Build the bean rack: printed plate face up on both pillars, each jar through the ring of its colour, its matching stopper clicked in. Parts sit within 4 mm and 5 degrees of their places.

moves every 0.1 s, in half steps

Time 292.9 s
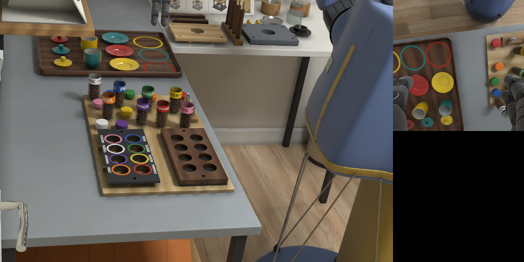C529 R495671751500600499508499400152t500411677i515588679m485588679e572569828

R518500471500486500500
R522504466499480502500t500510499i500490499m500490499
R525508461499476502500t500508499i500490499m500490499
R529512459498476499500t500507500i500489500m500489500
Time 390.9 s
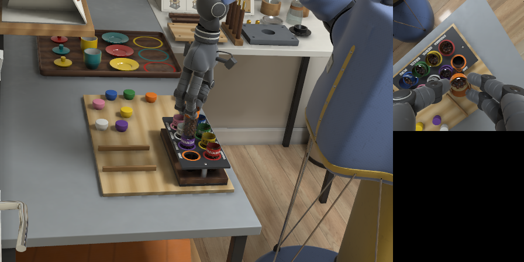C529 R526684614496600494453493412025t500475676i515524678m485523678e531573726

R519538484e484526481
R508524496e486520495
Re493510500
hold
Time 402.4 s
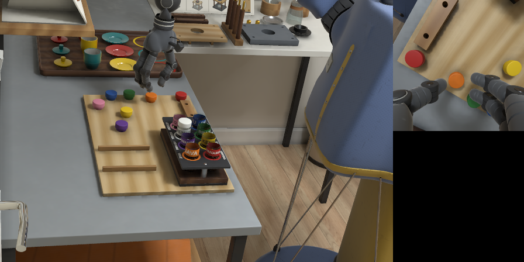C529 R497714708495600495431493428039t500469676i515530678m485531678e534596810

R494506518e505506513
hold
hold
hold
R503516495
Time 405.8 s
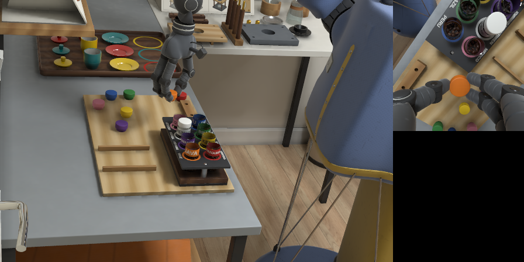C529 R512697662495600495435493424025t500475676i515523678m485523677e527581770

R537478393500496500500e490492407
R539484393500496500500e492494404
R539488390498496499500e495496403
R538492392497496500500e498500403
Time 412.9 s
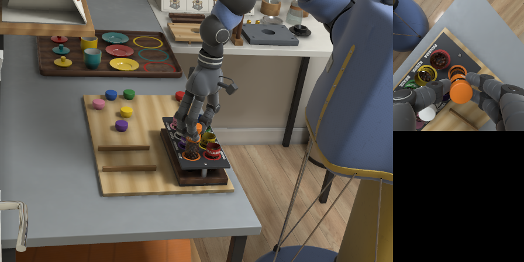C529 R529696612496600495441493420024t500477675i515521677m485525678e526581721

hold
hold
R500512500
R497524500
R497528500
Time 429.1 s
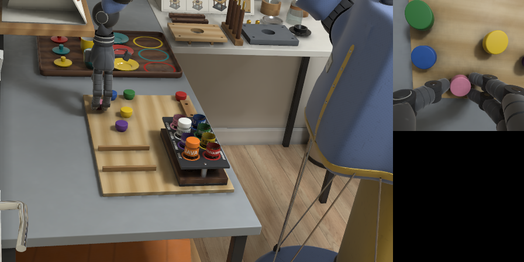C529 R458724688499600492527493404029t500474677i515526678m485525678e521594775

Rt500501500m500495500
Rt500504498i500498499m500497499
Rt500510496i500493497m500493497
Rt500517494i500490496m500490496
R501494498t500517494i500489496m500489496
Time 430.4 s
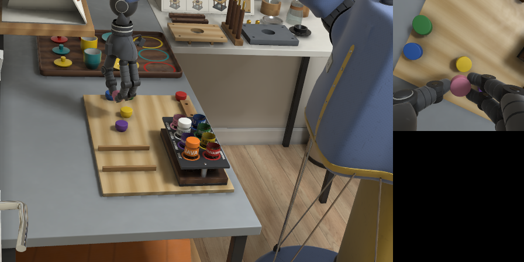C529 R475710677503600493571494430024t500477676i515524678m485523678e528578768

R584464444498446499500e520462465
R584464444500446500500e522462462
R585468443501444498500e521464456
R582470443501444498500e521466456
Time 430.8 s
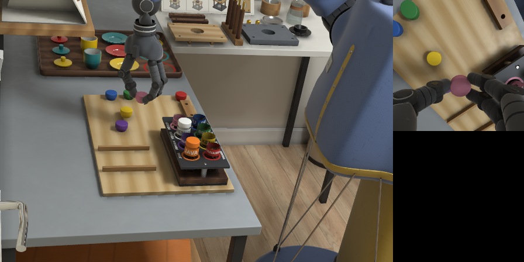C529 R490704667504600495591494458024t500477676i515524678m485523678e534569760

R585470443501444498500e523464455
R584472444500446497500e525466454
R577476447498446499500
R571482452500448500500
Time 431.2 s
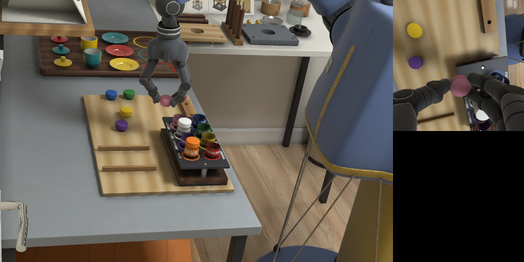C529 R509698654507600498600493503024t500477676i515524678m485523678e540561749

R557490462500456500500
R541498473500468497500
R522500486500484497500
R506498495
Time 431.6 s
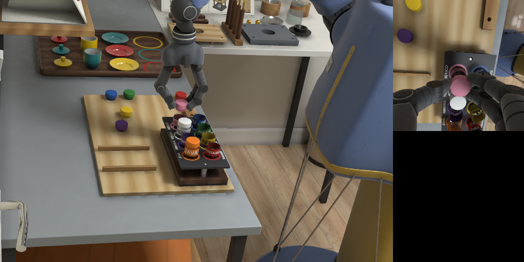C529 R518697648507600500596493527024t500477676i515524678m485523678e542558743

hold
hold
R501510498
R501522498
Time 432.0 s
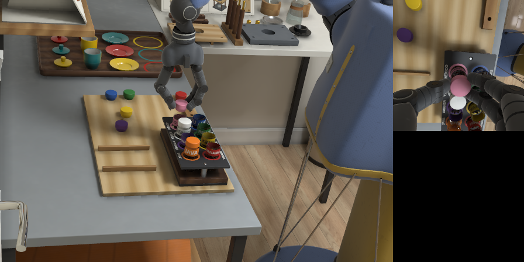C529 R518697648508600499596493527024t500477676i515524678m485523678e542558743

R501528498
R501526498e490512490
R503522500e491510491
R503520500
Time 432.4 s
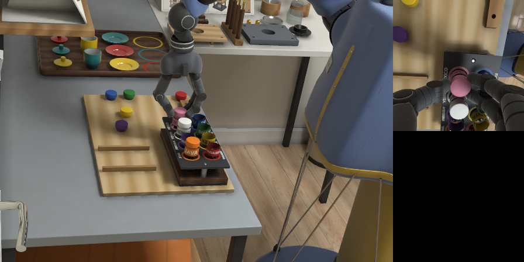C529 R518703648508600500596492526024t500477676i515524678m485523678e539561741

R503518500
R502520501
R502520501
hold
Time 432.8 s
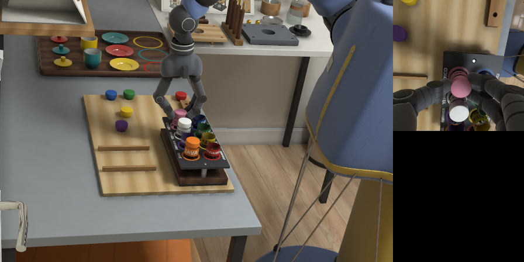C529 R518704648508600499596493527024t500478676i515524677m485524677e538562741

hold
R502508501t500511497i500491498m500491498
R500500500t500504499i500497499m500497499
R501498498t500499500i500501500m500501500
R503496500t500498500i500502500m500502500
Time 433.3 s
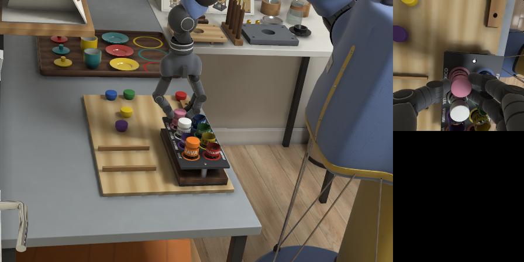C529 R517704648508600499596493526025t500477676i515525678m485525677e539562742

R503484500t500497500i500503500m500503500
R500472500t500496500i500504500m500504500
R492456501t500494500i500504500m500505500
R477452505502500501500i500502500
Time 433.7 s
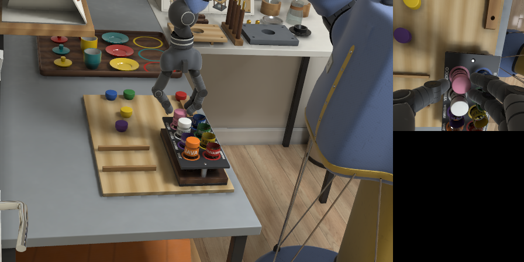C529 R517699648508600499596493526035t500472676i515530678m485529678e541559743

R447472512t500496500i500501500m500501500e507490497
R423500519e491508491
R409520521502502501500e480522490
R411530522e474530489
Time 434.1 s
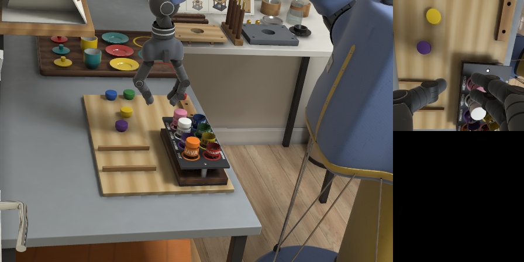C529 R502697652508600500596493526040t500468676i515530678m485531678e540560743

R415536523502502501500e469534485
R419540521e466540486
R428546518502502504500e453558496
R441548514502502504500e452564502
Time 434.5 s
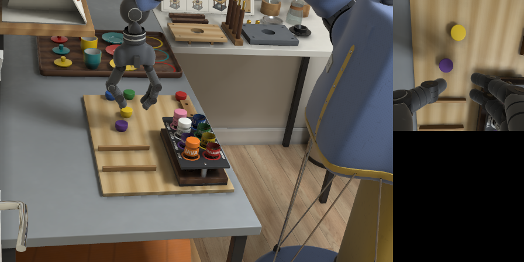C529 R484706657508600501597492525040t500468676i515530678m485531678e533568741

R460546511
R478536507502502501500e470542501
R494518501e479528502
hold
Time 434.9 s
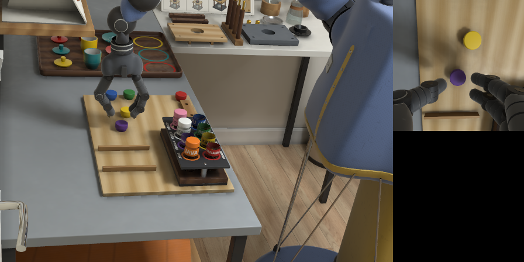C529 R478714659508600502597492524040t500468676i515530678m485531678e527577742

hold
R502498497
hold
hold
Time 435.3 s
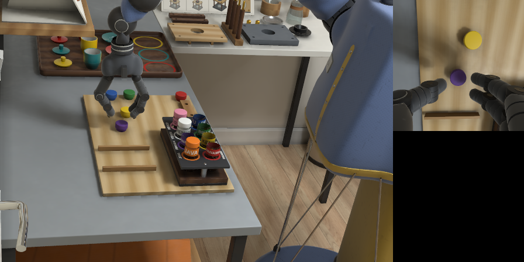C529 R478714659507600502597493524040t500468676i515530678m485531678e527577742

R501518498
R501536498
R501544498
R501536498t500503500i500496500m500497500
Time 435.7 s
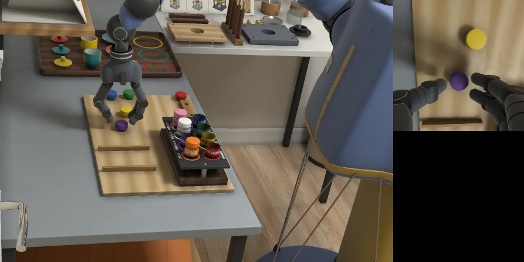C529 R478719659507600502597492524040t500468676i515530678m485531678e524581741

R503524500t500504500i500495500m500496500
R503512500
Rt500504500i500495500m500496500
Rt500504500i500495500m500496500
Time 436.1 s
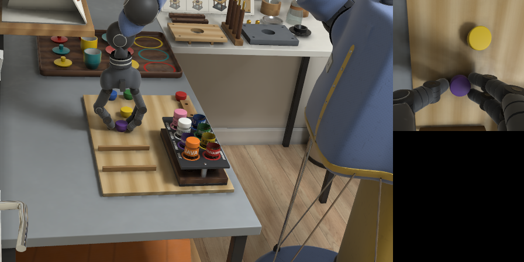C529 R478724659507600502597492524031t500472676i515525678m485527678e523583741

Ri500495500m500496500
Rt500499500i500501500m500496500
Rt500502500i500498500m500499500
Rt500508498i500494498m500496499
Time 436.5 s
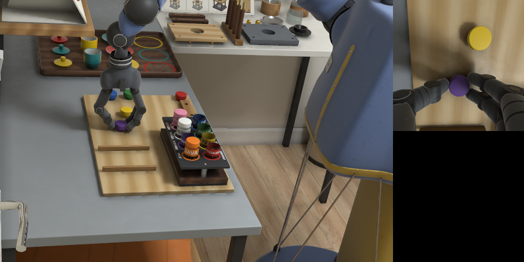C529 R478724659507600502597493524028t500473676i515524678m485524678e523583741

R502496497t500510497i500493497m500496498
R502482497t500510497i500492498m500494498
R506464495i500492498m500493498
R520446485t500510497i500491498
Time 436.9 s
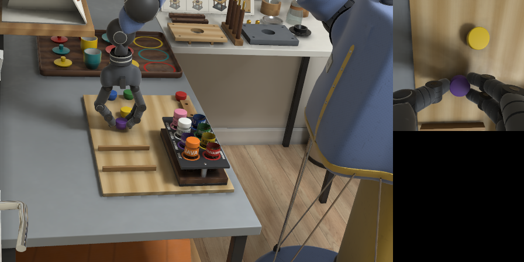C529 R478722659507600502597493524025t500475676i515523678m485524677e524581741

R539438473m500492498e525464493
R553434460m500493498
R564436452500500500500
R571440445t500511496i500491497m500492498
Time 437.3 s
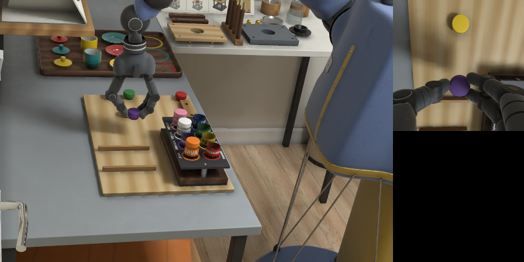C529 R486709652507600502597493524025t500475676i515522678m485523678e530573739

R574446445t500513496i500490497m500491498
R578450443t500514495i500488496m500490497e523474472
R579458441t500515495m500489497e520476468
R583466439e517484466
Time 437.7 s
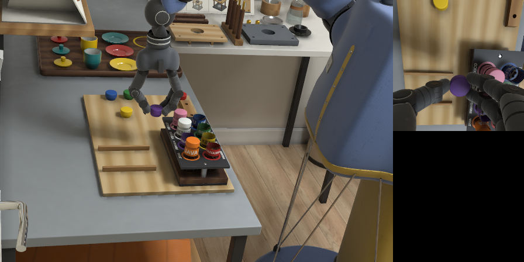C529 R504698639506600502597494524024t500476676i515522678m485523678e535566734

R580474439e511492464
R579488441t500512496i500489497m500491497e507500463
R569498448t500510496i500491497m500492497e501504464
R555508461t500510497m500493498
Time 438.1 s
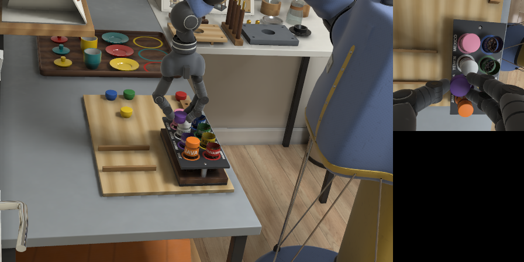C529 R519695627506600502597493524024t500476676i515522678m485523678e538565726

R538510471
R522508483
hold
hold
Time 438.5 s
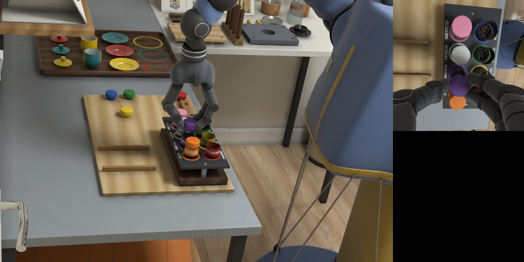C529 R524697623507600502597493524025t500475676i515522678m485523678e537566723

hold
R502510501t500512496i500490497m500491497
R502522501t500513496
R503528500t500514495i500489497m500490497
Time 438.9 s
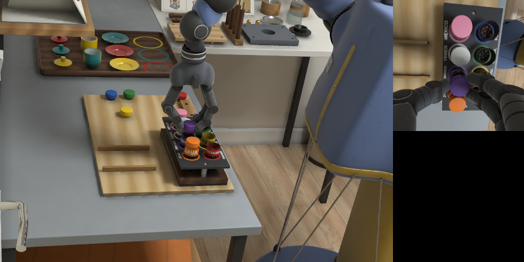C529 R524699624507600502597493524025t500475676i515522678m485523678e536567723

R501524498
R503522500
R503520500
R503520500
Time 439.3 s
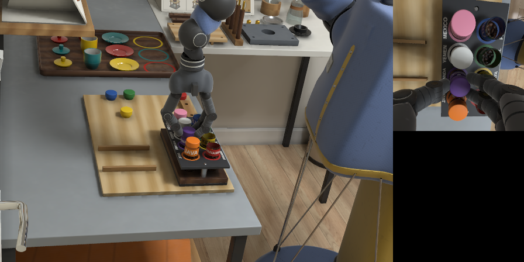C529 R524703624507600502597493524024t500476676i515522678m485523678e534570723

R503522500t500515495i500487496m500489497
R503522500t500516494i500486495m500487496
Rt500518493i500484494m500486495
Ri500484495
hold
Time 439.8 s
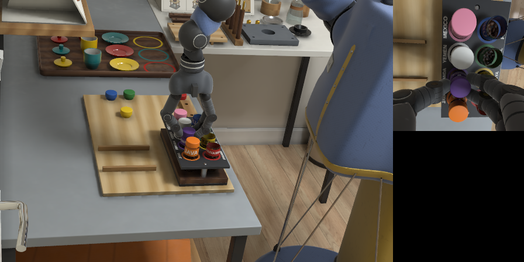C529 R524704624507600501597493524023t500477675i515523678m485523677e533571722

R503516500t500513496i500488497m500489497
R503508500t500504499i500496499m500496499
R503500500t500499500i500501500m500501500
R503498500t500498500i500502500m500502500e504496498
R503494500t500497500i500503500m500503500
R503482500t500496500i500504500m500504500
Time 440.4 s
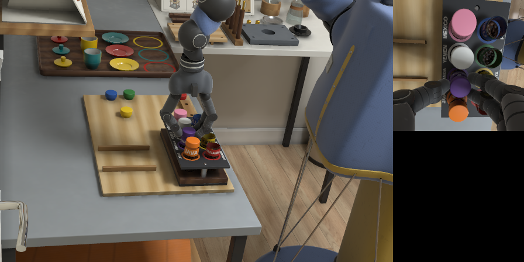C529 R524704624507600502597493524029t500474675i515525678m485526677e534570722

R502468501500502500500
R492456514500506500500i500504500
R484452533500512500500t500498501m500502501
R469464561500516500500t500498501
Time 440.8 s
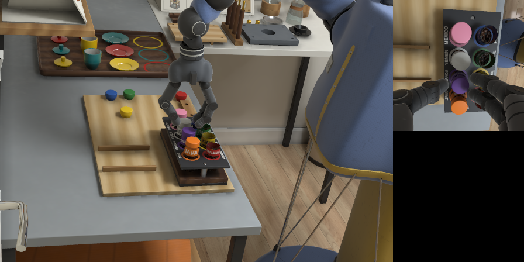C529 R523697626507600501598493521035t500471675i515529678m485529677e536566728

R455482583500516500500t500497501i500501500e497494576
R450498594500516500500e495500580
R449504596502516501500e493504579
R450510594503516500500e493510576
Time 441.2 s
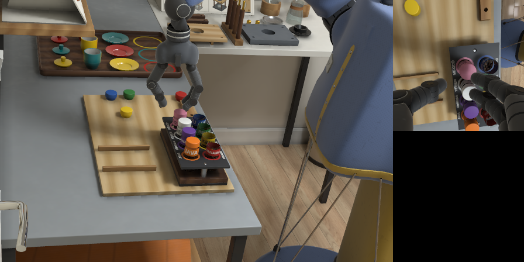C529 R512694646507600500599493507039t500468676i515530678m485530678e536565745

R448512593503516500500e494512574
R449514592502516501500e494516574
R451516593502516501500e495516573
R451522596502516501500e496518571
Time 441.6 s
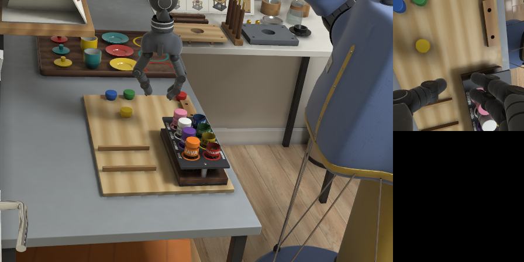C529 R503697664507600499600493497039t500468676i515530678m485530678e535568762

R451522593502516501500e497520566
R452524591502516501500e496522564
R452526588502516501500e497524559
R451530590502516501500e497526559
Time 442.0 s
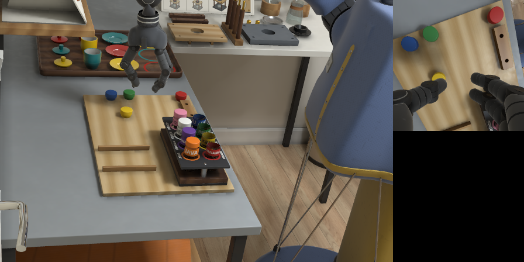C529 R492703684507600498599493485039t500468676i515530678m485530678e535572776

R453532587502516501500e487548567
R458534580502514501500e482562570
R463536572502514501500e484556560
R472528556502512501500e486550547
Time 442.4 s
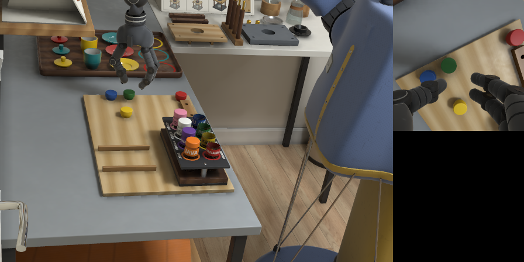C529 R482711704507600498596492473039t500468676i515530678m485530678e533582790

R482518536502510501500e485548538
R493510517e488536523
R498502503e494516505
Re497504498
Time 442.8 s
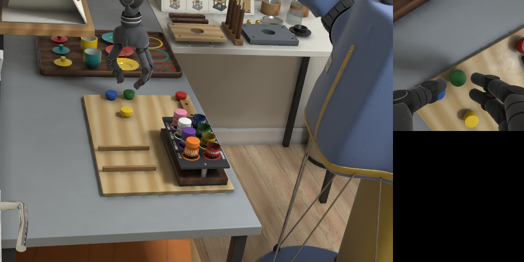C529 R479714709507600498595493469039t500468676i515530678m485530678e531589796

hold
hold
hold
R501518498
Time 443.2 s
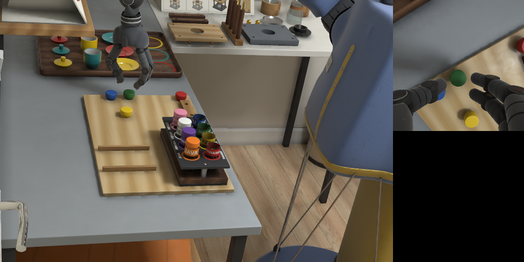C529 R479714709507600498595493469039t500468676i515530678m485530678e531588796

R502536497
R502544497
R501536498t500503500i500496500m500496500
R503524500t500504500i500495500m500495500
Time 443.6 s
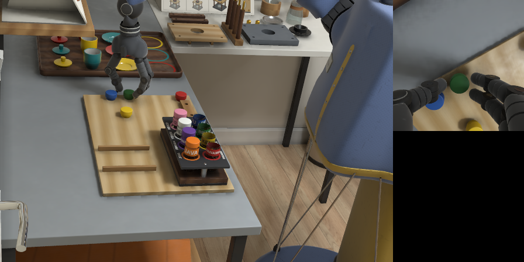C529 R479723709507600498595493469038t500469676i515530678m485530678e528594795

R504510498t500504500m500495500
Rt500504500i500495500m500495500
Rt500504500i500495500m500495500
Rt500504500m500495500
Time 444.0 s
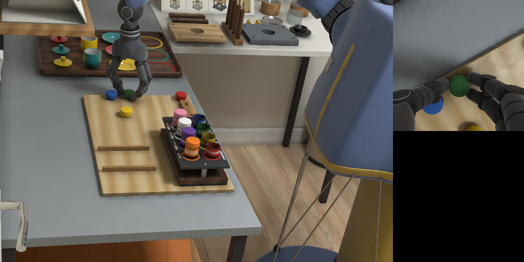C529 R479724709507600498595493469028t500473677i515524678m485524679e527595795

Rt500499500i500499500m500499500
Rt500505498i500496498m500495498
R501498498t500512496i500492497m500491497
R501494498t500517494i500489496m500488495
R502480497m500489496
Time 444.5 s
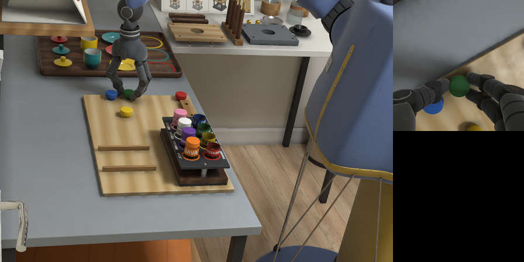C529 R479724709507600498595493469025t500475676i515522677m485523678e528595795

R507464493m500488496e510480497
R522450476e511472491
R538442453e510470483
R551442436e505470472
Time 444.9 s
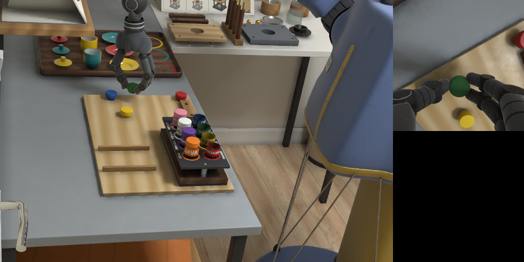C529 R483715704506600498595493469025t500475676i515522677m485522678e530589794

R561446425e503472465
R566450422e501474461
R567454420e500476458
R566456417e498478454
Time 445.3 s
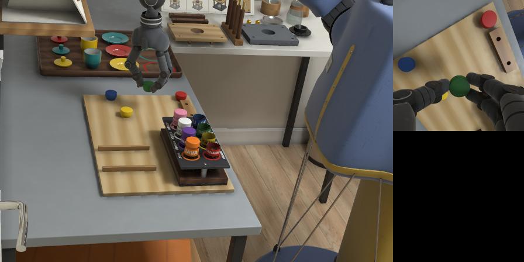C529 R495705689506600498595494469025t500475676i515522677m485522678e531582785

R570462415e496480450
R570466415e494484449
R570470415e494486447
R572474413e495488442
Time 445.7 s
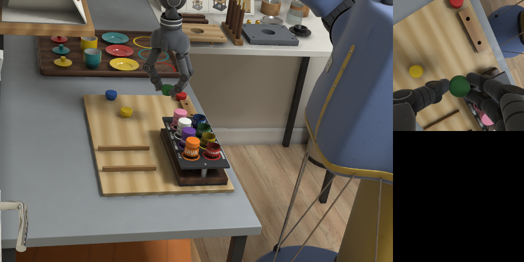C529 R510698671506600498595494469024t500475676i515522677m485522678e530577773

R572478413e494490439
R572484413e492494435
R573488412498500499500e492496433
R567498420e490502434
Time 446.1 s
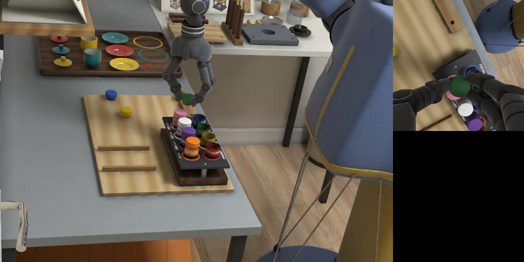C529 R524695653506600498595494469024t500475676i515522677m485522678e529574758

R561504428e490506439
R548508443e490510451
R533508460e492512467
R518506478e492510484
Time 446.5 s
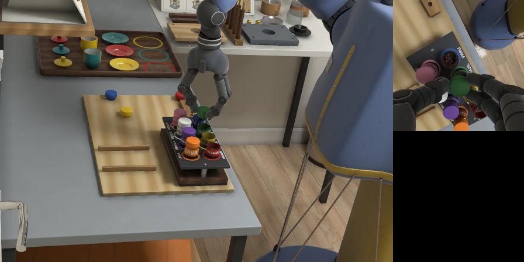C529 R534696641506600498595494469024t500475676i515522677m485522678e528575746

Re495506497
hold
hold
R504510498
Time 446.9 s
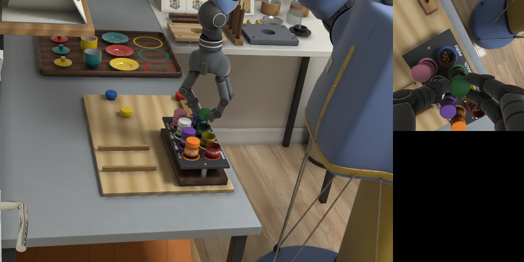C529 R535697640507600498595493469024t500475676i515522677m485522678e528575746

R504522501
R503528500
R501524498500502500500
R503522500
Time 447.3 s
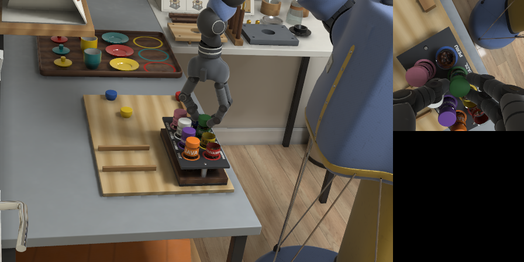C529 R535702640507600498595493469024t500475676i515522677m485522678e526579745

R504522501
R503520500
R502520501
hold
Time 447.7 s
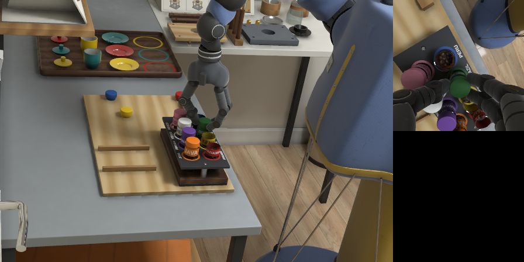C529 R535704640507600497595493468024t500476675i515522677m485523678e524580745

hold
hold
R503508500t500510497i500491498m500490497
R503500500t500503499i500497499m500496499
R503498500t500499500i500501500m500501500
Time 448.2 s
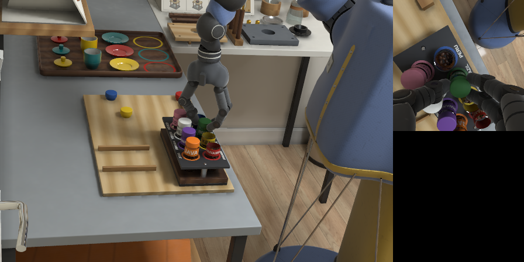C529 R535704640507600497595493468025t500476675i515523677m485524678e524581745

R503494500t500498500i500502500m500502500e504494501
R503484500t500497500i500503500m500503500e508486503
R500470500t500497500i500504500m500503500
R487458508i500503500m500503500
